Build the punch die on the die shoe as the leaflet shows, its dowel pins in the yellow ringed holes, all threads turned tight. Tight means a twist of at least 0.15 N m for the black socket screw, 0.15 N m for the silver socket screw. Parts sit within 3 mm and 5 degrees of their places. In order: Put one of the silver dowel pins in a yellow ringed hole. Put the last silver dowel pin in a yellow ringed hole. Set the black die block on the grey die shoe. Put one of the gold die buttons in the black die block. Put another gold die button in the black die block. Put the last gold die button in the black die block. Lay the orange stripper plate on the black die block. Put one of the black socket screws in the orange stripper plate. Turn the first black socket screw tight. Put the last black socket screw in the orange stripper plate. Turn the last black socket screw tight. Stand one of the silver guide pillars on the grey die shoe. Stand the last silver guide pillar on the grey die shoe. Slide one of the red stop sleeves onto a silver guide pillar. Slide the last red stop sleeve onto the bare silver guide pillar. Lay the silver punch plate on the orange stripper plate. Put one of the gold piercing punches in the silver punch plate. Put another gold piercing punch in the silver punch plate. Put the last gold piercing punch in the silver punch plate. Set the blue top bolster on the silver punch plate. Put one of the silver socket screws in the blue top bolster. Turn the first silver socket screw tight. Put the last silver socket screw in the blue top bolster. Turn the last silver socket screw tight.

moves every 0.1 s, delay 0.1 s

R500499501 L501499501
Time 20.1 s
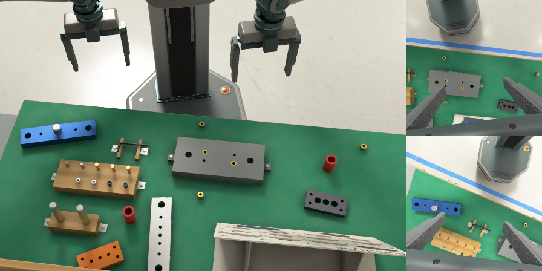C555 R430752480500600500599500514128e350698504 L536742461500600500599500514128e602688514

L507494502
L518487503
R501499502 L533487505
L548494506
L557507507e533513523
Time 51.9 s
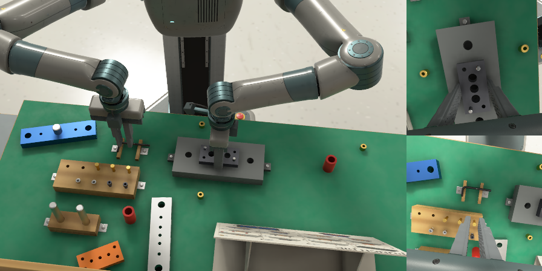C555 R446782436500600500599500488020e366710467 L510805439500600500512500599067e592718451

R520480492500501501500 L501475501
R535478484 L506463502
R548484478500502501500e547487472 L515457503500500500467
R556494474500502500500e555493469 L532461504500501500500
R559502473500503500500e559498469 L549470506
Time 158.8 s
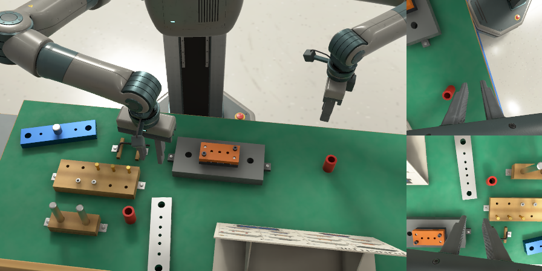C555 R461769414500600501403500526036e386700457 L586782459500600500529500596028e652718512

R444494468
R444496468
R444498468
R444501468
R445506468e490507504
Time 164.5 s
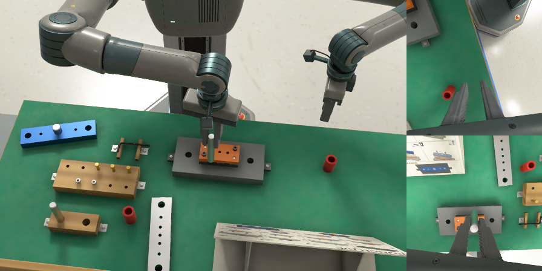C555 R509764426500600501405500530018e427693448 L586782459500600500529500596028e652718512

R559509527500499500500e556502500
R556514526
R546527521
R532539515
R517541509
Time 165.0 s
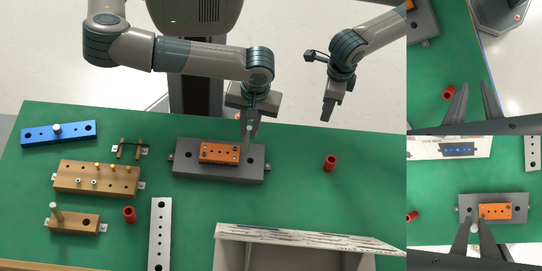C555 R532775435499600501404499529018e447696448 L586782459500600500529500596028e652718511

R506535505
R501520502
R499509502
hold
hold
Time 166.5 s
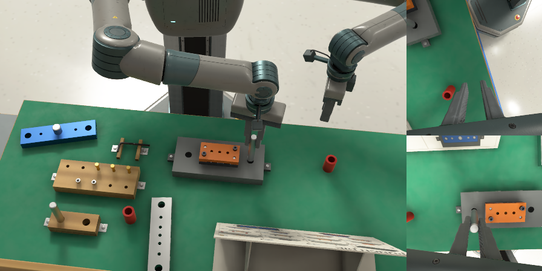C555 R533784436500600501404500529018e449702446 L586782459500600500529500596028e652718511

R498506500
R499506501
R499506501
R499505501
R498505501
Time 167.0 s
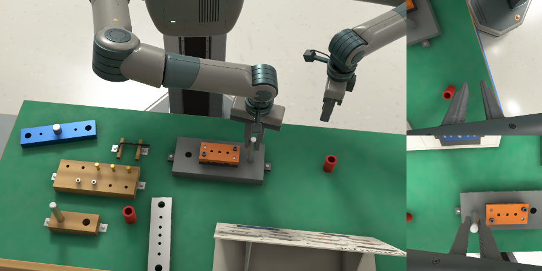C555 R533786436500600501404500529018e449704446 L586782459500600500529500596028e652718511

R498505501
R499506501
R499506501
R499506501
hold
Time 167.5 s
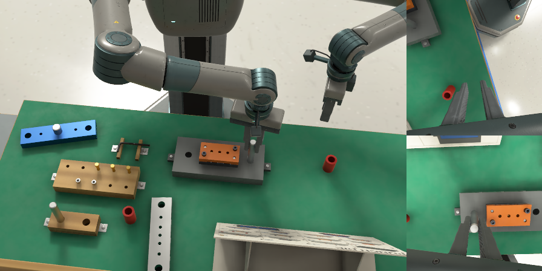C555 R533790436500600501404500529018e449706445 L586782459500600500529500596028e652718511

R498501501
hold
hold
R498500501500500500510
hold
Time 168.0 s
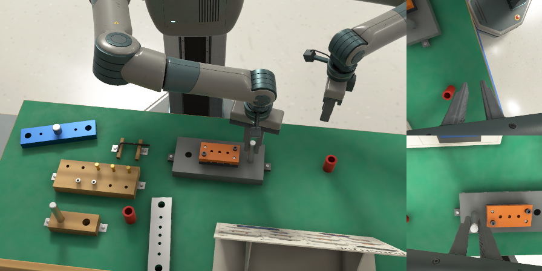C555 R533790436500600501404500529024e449706445 L586782459500600500529500596028e652718511

R499499501
hold
R500494501
R499485501
R498473501
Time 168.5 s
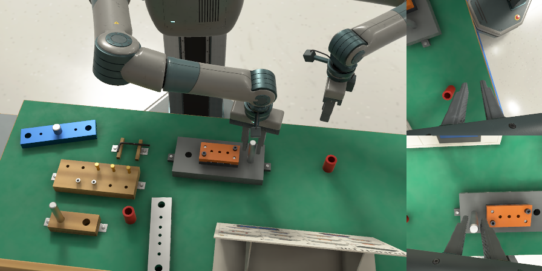C555 R533789436500600501404500529028e449705445 L586782459500600500529500596028e652718511

R497462501
R490457498
R474459492
R458465486500500500508
R445474482
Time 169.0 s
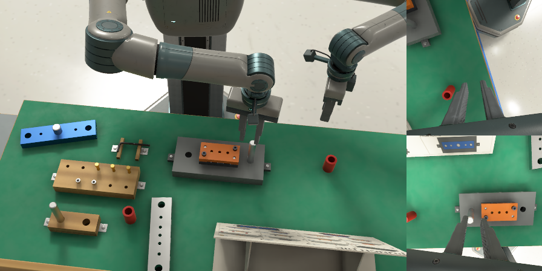C555 R526773433500600500404500529036e442697447 L586782459500600500529500596028e652718511

R440480481
R438485481
R438489481
R437491480
R436492479
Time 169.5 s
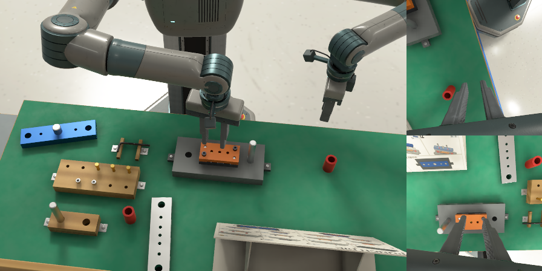C555 R500767425501600500404501529036e418695448 L586782459500600500529500596028e652718512

R436493479
R437495480e453502511
R437496480
R437496480
R436497479
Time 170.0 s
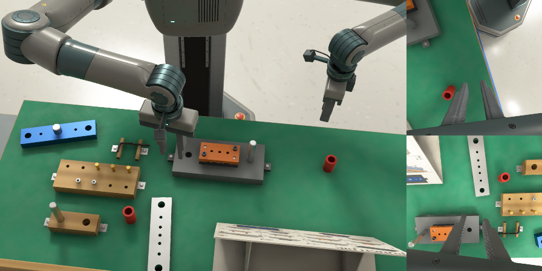C555 R471765415501600501404500529036e397696453 L586782459500600500529500596028e652718512

R436498479
R436499479
R436500480
R436501480
R436502480
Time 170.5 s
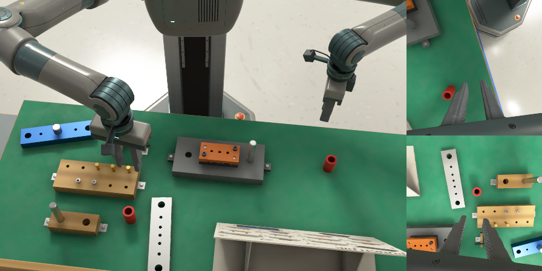C555 R445765406501600501404500529036e380700460 L586782459500600500529500596028e652718512

R436503479499500501500e473507515
R437504479
R437505479
R438507480
R438510480
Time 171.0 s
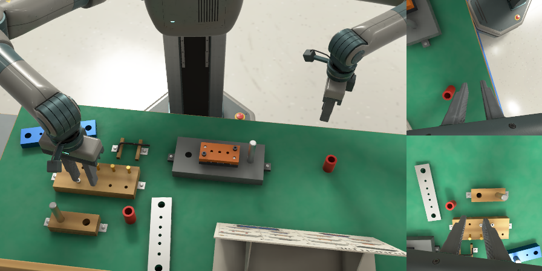C555 R418767397500600500404500529036e370704466 L585782459500600500529500596028e652718512

R442514482
R453517485
R467518490
R483512495
R493505499
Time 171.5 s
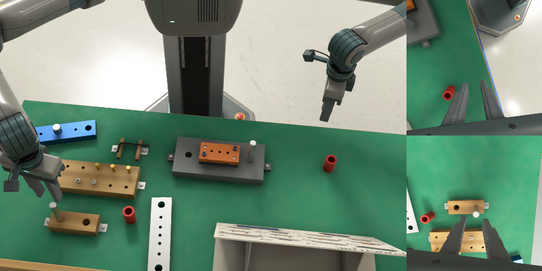C555 R403774391500600500404500529036e365709468 L585782459500600500529500596028e652718512

hold
hold
hold
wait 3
R501499501
hold
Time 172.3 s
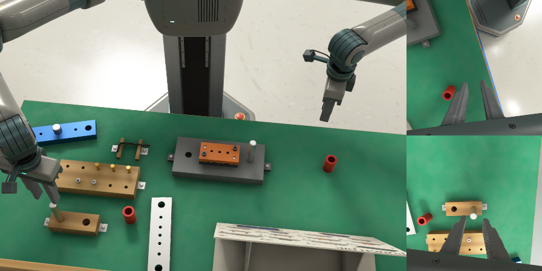C555 R402774391500600500404500529036e365709468 L585782459500600500529500596028e652718512

R501499501
hold
hold
R500515501
R500531502
R500539502
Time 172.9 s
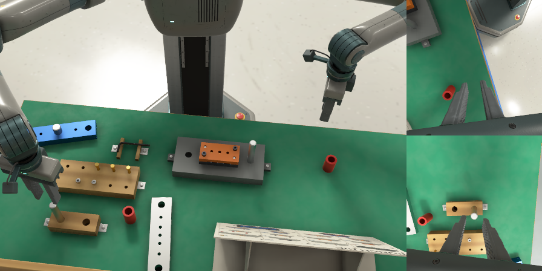C555 R403776391500600500404500529036e365711468 L585782459500600500529500596028e652718512

R500534501
R500529501e500512498
R500525501e500510499
R500518501e502507497
hold
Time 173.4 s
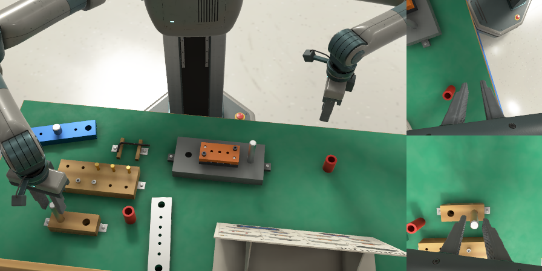C555 R403790391500600500404500529036e364717467 L585782459500600500529500596028e652718512

R500502501
R500499501500501499464
hold
hold
hold
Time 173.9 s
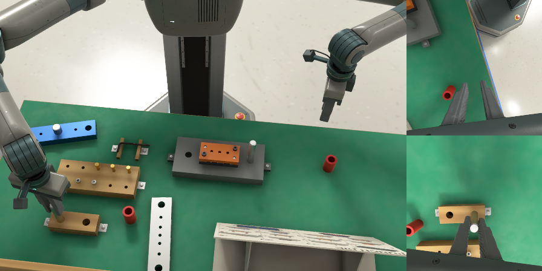C555 R403792391501600500405500530018e364717467 L585782459500600500529500596028e652718512

hold
hold
R500488501
R500476501
R500462501499500501500
R502454503
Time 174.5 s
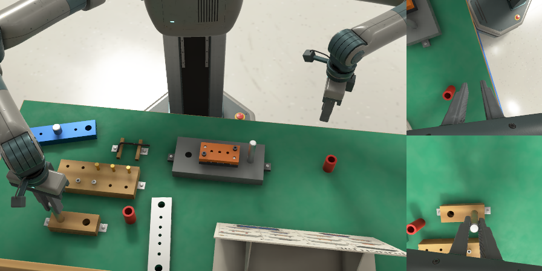C555 R403786391501600500405500530018e364714468 L585782459500600500529500596028e652718512

R513453510
R527456517500499500500
R541466525
R551476531e510483497
R556484535e512485495
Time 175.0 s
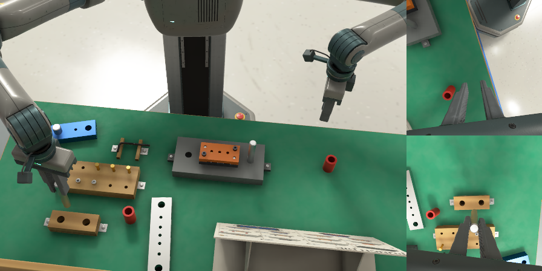C555 R414770398500600499404500529018e365706469 L585782459500600500529500596028e652718512

R558490536e514487493
R558493536e517490490
R558496536e519490489
R558497537
R559498537
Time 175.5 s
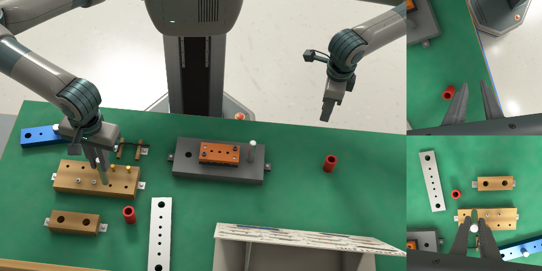C555 R439768413499600499404500529018e372701465 L585782459500600500529500596028e652718512

R559500537
R559502536
R558505536
R558507536e539492482
R557509536
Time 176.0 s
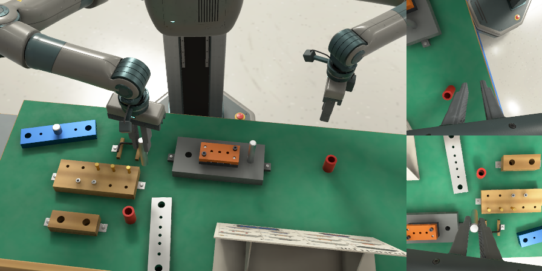C555 R464769427499600500404500529018e385697458 L586782459500600500529500596028e652718512

R556511535
R554518534
R549525531
R534529522
R519527513
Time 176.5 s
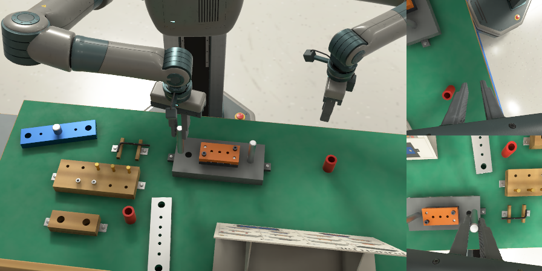C555 R486778440499600500404499529018e403697451 L586782459500600500529500596028e652718512

R506519506
hold
hold
hold
hold
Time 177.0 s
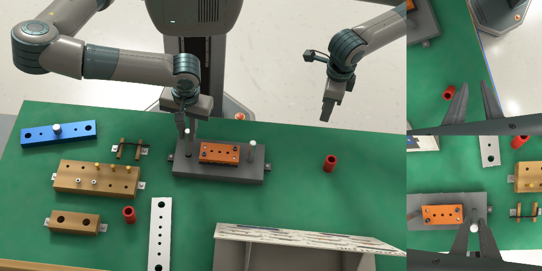C555 R488783441500600500404500529018e405700449 L585782459500600500529500596028e652718512

R499499501
R499502501
R499504501
R499505501
R499505501
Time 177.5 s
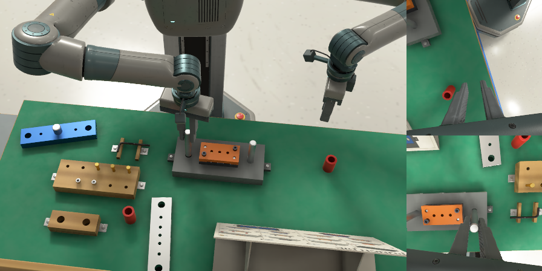C555 R488784441500600500404500529018e405701449 L586782459500600500529500596028e652718512

R499505501
R499506502
R499506501
R499506501
R499506501
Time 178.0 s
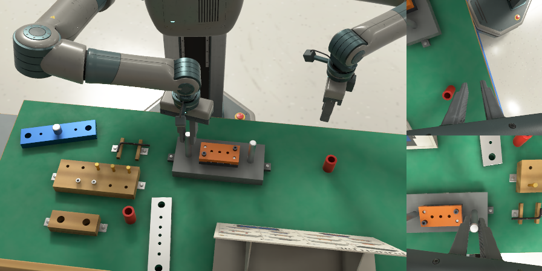C555 R488788441500600500404500529018e405703448 L586782459500600500529500596028e652718512

R499506501
R499506501
hold
hold
hold
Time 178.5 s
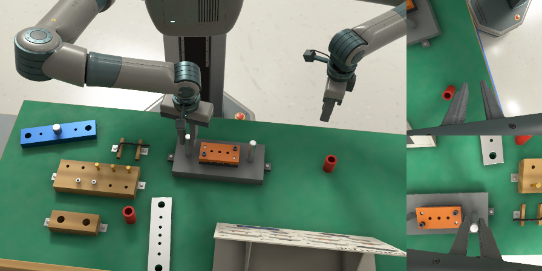C555 R488790441500600500404500529018e405705448 L586782459500600500529500596028e652718512

hold
R499500501500500500510
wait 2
R499499501
R500497501
R500489501
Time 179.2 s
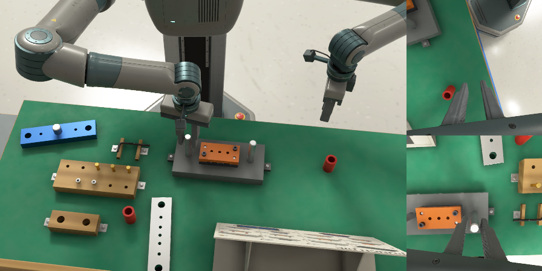C555 R488790441500600500404500529028e405705448 L586782459500600500529500596028e652718512

R499478501e500486504
R498467501
R497459499499499500500
R489458489500497500500
R478462476500496500522
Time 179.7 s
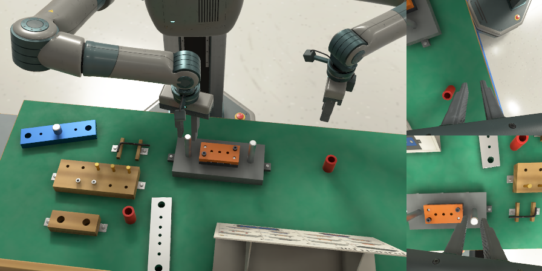C555 R487775439500600499404500527028e404697451 L586782459500600500529500596028e652718512

R467474463500494500500
R461485456500494500500
R457495453500493500500
R457502452500494500500
R458507452499493500500
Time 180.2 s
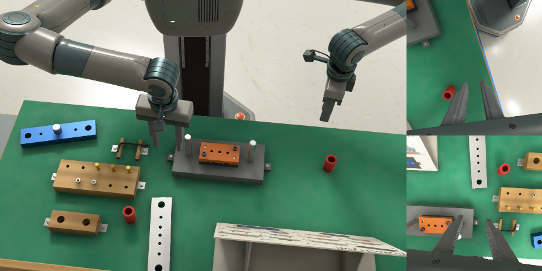C555 R470771420500600500402500518050e393699454 L586782459500600500529500596028e652718512

R458512453499493500500
R459516454499493500500e488517500
R459521455499494500500e491518499
R462528458499494500500
R466535462499494501500
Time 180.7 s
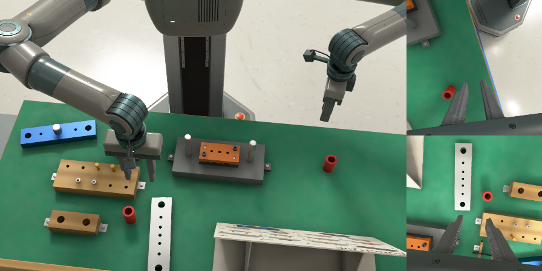C555 R454780401501600500400500509050e387707454 L586782459500600500529500596028e652718512

R474537472499494501500
R484535482499495500500
R492524492499497500500
R496513498
hold
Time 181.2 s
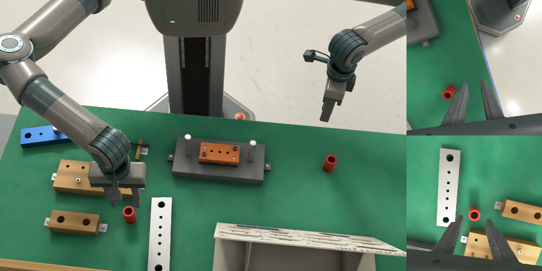C555 R448791395500600500400500503050e386715453 L585782459500600500529500596028e652718512

hold
hold
R500515501
R501530500
R500536501
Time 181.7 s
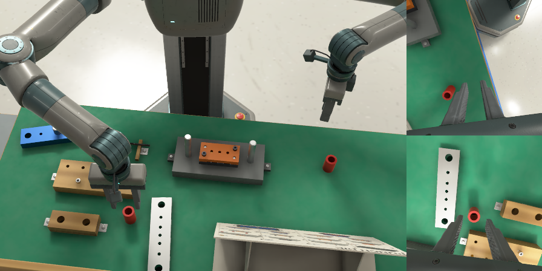C555 R448795395500600500400500503050e386717453 L586782459500600500529500596028e652718512

R500530500
R499524501
R500520502
R500514502
R499507501
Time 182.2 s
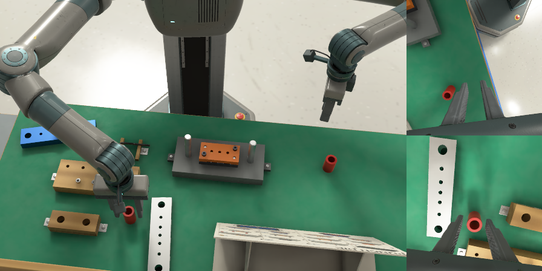C555 R449806395500600500400500503050e387723452 L586782459500600500529500596028e652718512

hold
R499500501500500500460
R499499501500500500460
R499499501500500500460
R499499501500500500490
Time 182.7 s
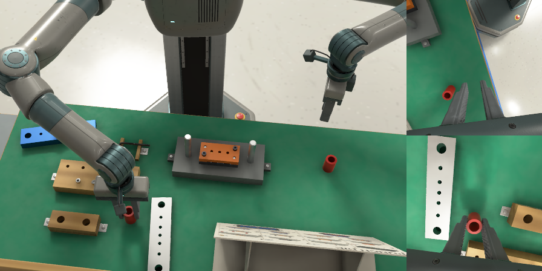C555 R448807394500600500400500503031e387724452 L586782459500600500529500596028e652718512

R499499501500500500490
R499499501500500500490
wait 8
R499488501
R499475502500498499500
R503458506499492499500e500477502
R508447512500485499500
R515443520500480500500
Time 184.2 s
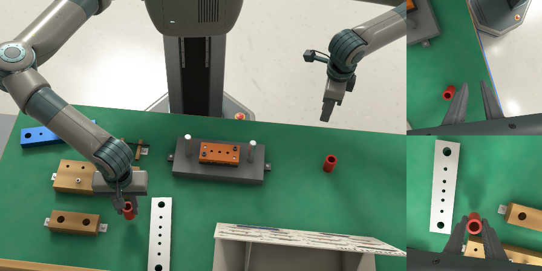C555 R449796396500600499400500496031e386717453 L585782459500600500529500596028e652718512

R521445527500478500500
R527451534500477500500
R531456538501477500500
R534462542501478500500
R536467545501478500500
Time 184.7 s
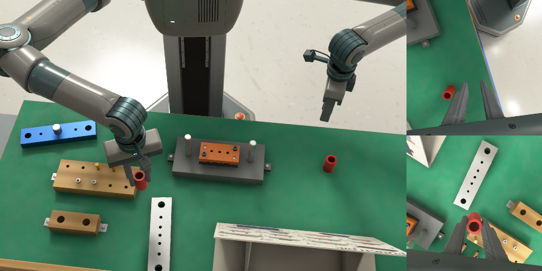C555 R463774411500600499408500461031e388706454 L586782459500600500529500596028e652718512

R537472547501478500500
R538476548501477500500e519483497
R539481549501477500500e522484496
R540487550500478500500
R539498550501478500500
